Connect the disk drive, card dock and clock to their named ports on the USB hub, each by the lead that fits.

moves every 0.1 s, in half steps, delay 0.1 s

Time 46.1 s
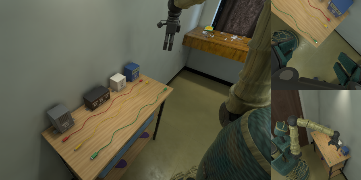C541 R553589464500600500523500597112e590493356

hold
B497500505
B488500517
R501498498 B477499534
R501496496 B467499549
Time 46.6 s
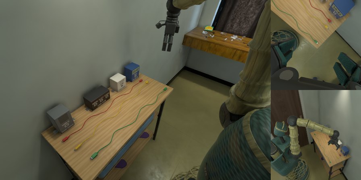C541 R551589461500600500520500598112e591493355

B460498559
R499500497 B456497567
B454497570
B455497564
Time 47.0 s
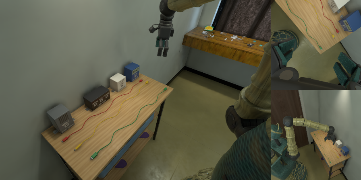C541 R538589441500600500501500600112e597493346

B459498557
B468498546
R499500502 B478499532
B489500515
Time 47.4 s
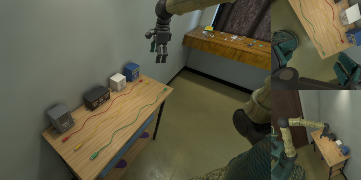C541 R532589424499600500485500599112e605493338

R502500504
hold
hold
hold
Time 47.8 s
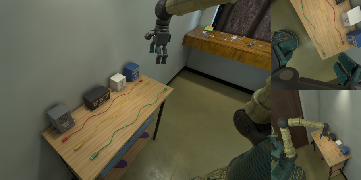C541 R532589423500600500484500599112e607493337

hold
hold
R496516514500516500500e462510489
R493530529500530500460e421522479
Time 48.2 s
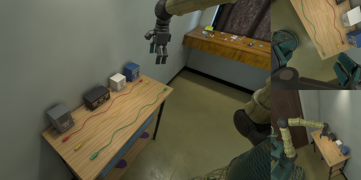C541 R532589423499600500485500599112e607493337

R488540536500536500460e397534470
R491538535500538500460e387542468
R494536534500538500460e393544477
R491536535501538498460e417536498
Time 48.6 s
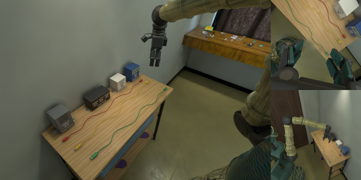C541 R530597431499600500513500599065e587500332

R490540537501538498470e438530514
R493538536500538500500e448526521
R492536533500536500500e450526522
R491538535500536500500e451528523
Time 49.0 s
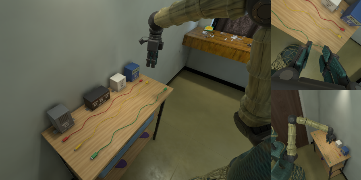C541 R528605438500600499540501592032e572507334

R490538537502538501500e451530523
R493538536502538501500e453530524
R492536533500538500500
R492538533500538500500e467522536
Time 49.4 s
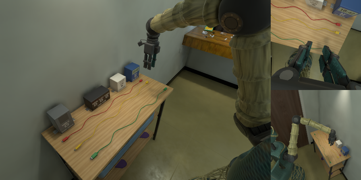C541 R525613446499600500564501577032e561513339

R490538537500536500500e470522535
R491538535500536500500
R491538535502538501500
R491536535502538501500
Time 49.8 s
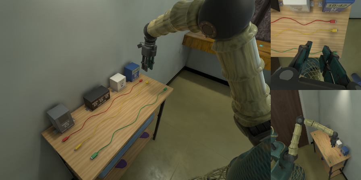C541 R523622454499600499583501556032e553519346

R491536535500536500500
R491538535500538500500
R491538535502538501500e459540526
R492538533502538501500e462542525
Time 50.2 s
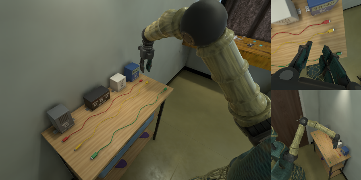C541 R521630462499600499595501531032e545526353

R492538533500536500500e465542527
R492538533500536500500e467542528
R492540533502538501500e467540528
R493540532502538501500e468542527
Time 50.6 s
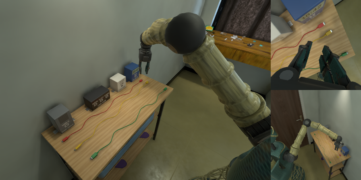C541 R519639469499600500600501504032e537536359

R493538532502538501500
R492540531500538500500
R493542529500536500500
R493544529502536501500
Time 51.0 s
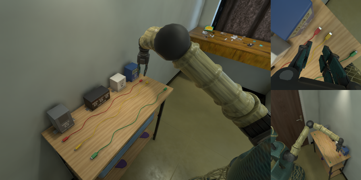C541 R517647476499600500597501475032e530545365

R494544527502538501500e476546522
R495542526502538501500e476548522
R493540524502536501500e480544520
R496536521502532501500e482538519
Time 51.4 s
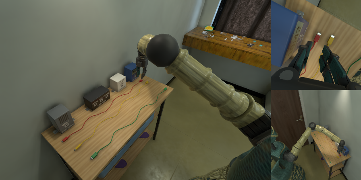C541 R515657482499600501586502450032e525555370

R498522511500518500500e489524512
R499506502e497506505
hold
R503496499502500501500
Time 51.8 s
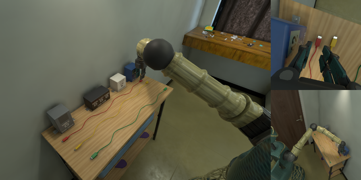C541 R515661485499600501580502440032e523560373

R501500498
hold
hold
hold
R503496499
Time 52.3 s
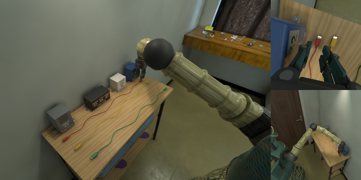C541 R515661484498600502580502440032e523560372

hold
R501496498
hold
hold
hold
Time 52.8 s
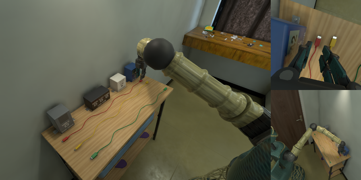C541 R515661484498600502580502440032e523559372

R503526499500502500494
R504552501e490526515
R503558502498502499500e490530515
R500544500e494522513
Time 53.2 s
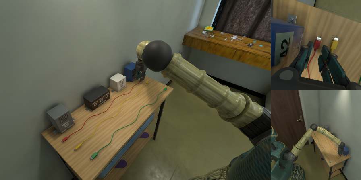C541 R516668485499600501579502439026e522562374

R501522498e496512507
R502506497
hold
hold
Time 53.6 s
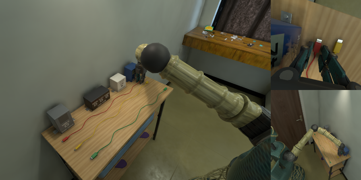C541 R516673485499600501579501439026e521565376

R500500500502500501474
hold
hold
hold
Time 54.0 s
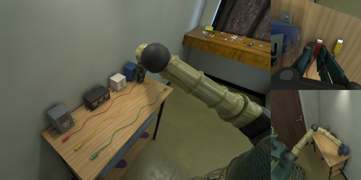C541 R516673485499600501579502439016e521565375

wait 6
R499472497500494500500
R499442494500488500500
R498420482500478500500e518454473
R492420466500468500500e518452462
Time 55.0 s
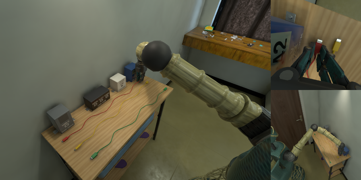C541 R515668484499600501582502442016e522561374

R481444442500464500500e514456447
R473472425500464500500e509464436
R464488416500464500500e507472435
R459496417498464499500e505478438
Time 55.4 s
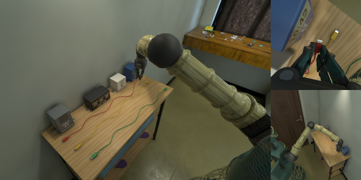C541 R512656473498600501593503465016e525552363

R455498420497464501500e505482441
R452500420499464502500
R451498422500464500500
R448496422500464500500
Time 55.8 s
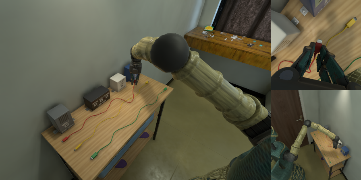C541 R503656456497600500600503491016e527547349

R447498424499464502500e507488450
R447500424499462502500e508492452
R449498425499464502500e508492455
R448498422499464502500
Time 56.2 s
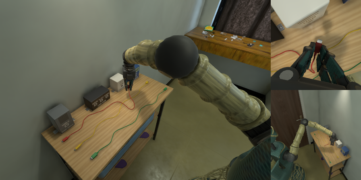C541 R492655439497600500598503518016e529545338

R448498422500464500500
R448498422500464500500
R447500424497464501500e508498462
R450502424497464501500
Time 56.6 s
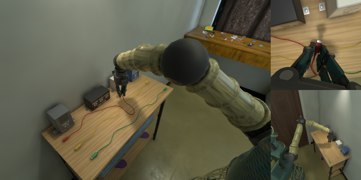C541 R480655423498600499590503544016e531543328

R450506424499464502500
R450510426499464502500
R453524430499464502500e497512476
R455538441500466500500
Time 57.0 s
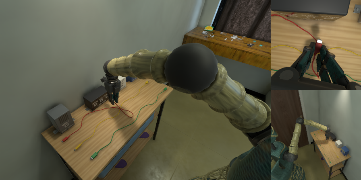C541 R470657406498600498575503567016e532543321

R457538467500476500500
R462528492499486502500
R478514505499494502500
hold
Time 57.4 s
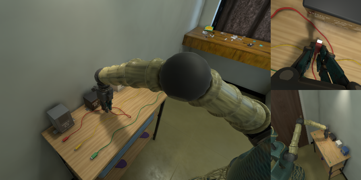C541 R460664398499600497561503579016e529548320

hold
hold
hold
hold
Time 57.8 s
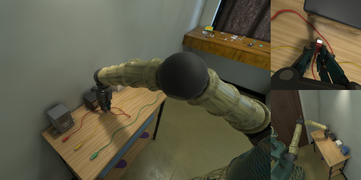C541 R460665399498600497560503580016e529548321

R478498500502498501500
R458498501504498501500
R460500507e482526502
R472500513
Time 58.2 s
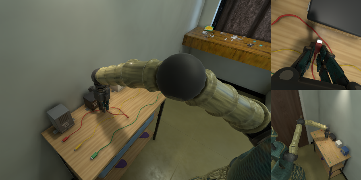C541 R455664399498600499559502580016e527550322

R483498515
R488498511
R490498508
R491498506
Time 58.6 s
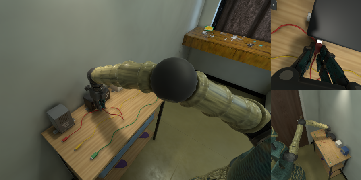C541 R450665402498600499559502580016e525554324

R490498508
R487498508
R485498512
R484498513
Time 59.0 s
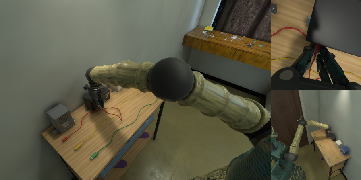C541 R449665403499600498560502580016e524555326

R484498513
hold
R494498506
R501498498
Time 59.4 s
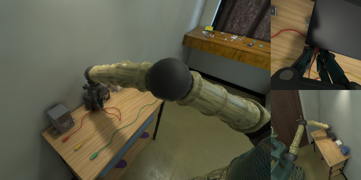C541 R448665404500600498560502580016e523556327

R504498501
R504498498
hold
hold
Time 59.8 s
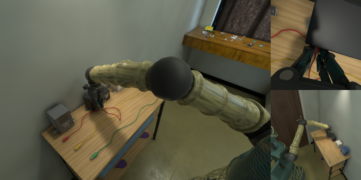C541 R448665404498600499560502580016e524554327

R503498499500500500514
hold
hold
hold
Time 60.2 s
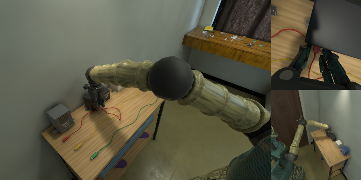C541 R448665404498600499560502580030e524554327

R503486495e503498488
R511460488
R511446476503490499500
R508448467503476499503
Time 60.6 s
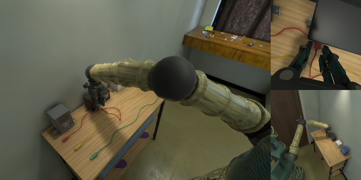C541 R449659402498600499559502581030e525553324

R499464461501466498500
R488476456501464498500e514484478
R483488453502462497500e509494475
R478494450504462498500e506498480
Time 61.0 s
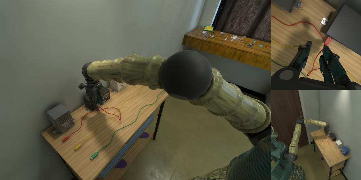C541 R448652393499600500538500593033e530547320

R475498450503462499500e506498484
R473500453503462499500e504500486
R470502454503460499500e501502491
R468502457502462501500e498506492
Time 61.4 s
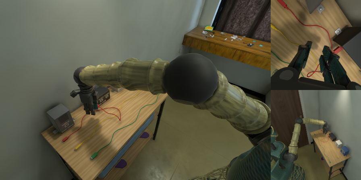C541 R443652383500600503509497600033e531547316

R467504459502462501500
R464504460502462501500
R464504460503462499500
R462504463503462499500
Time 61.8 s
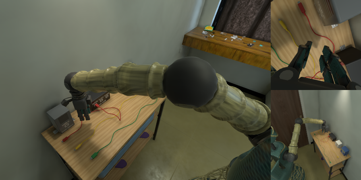C541 R436653374499600504481496598033e531548314

R461506462502462501500
R462508463502462504500
R463510461502462504500e492512497
R465510462503462502500e489516498
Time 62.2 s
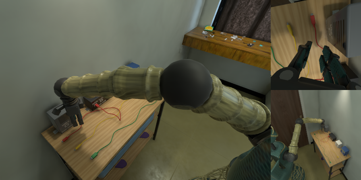C541 R427655366496600506454493588033e529550315

R462514463502462501500e489518502
R463516466502462501500
R464520467502462504500
R468522469502464504500
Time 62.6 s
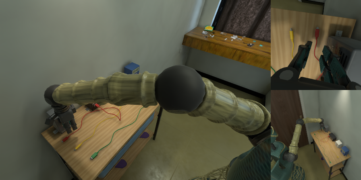C541 R419658358494600506431492572033e527554315

R477518477501474503500
hold
hold
R503498499500500500500
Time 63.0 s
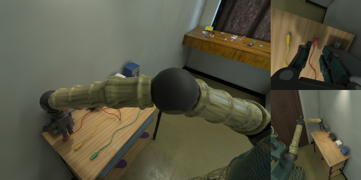C541 R415662354492599506421490560033e525556317

R501498498
hold
R498514499498500499490
R498540496498498496500
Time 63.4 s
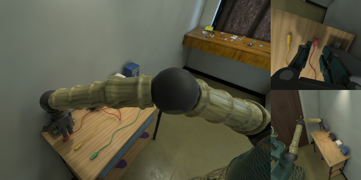C541 R415661354492600506421490560033e525556317

R498556496496498495500
R497554498e481532504
R500534500498500499500
R501516498
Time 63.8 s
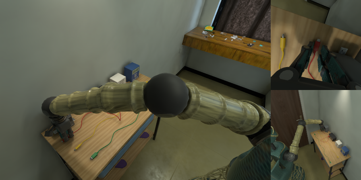C541 R415672354495600504420494559023e521562319

hold
hold
R501500498500500500477
hold
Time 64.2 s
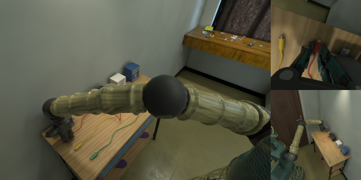C541 R415673354495600503420494559023e520563319

hold
hold
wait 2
R501484498500502500500
R504470498500506500500
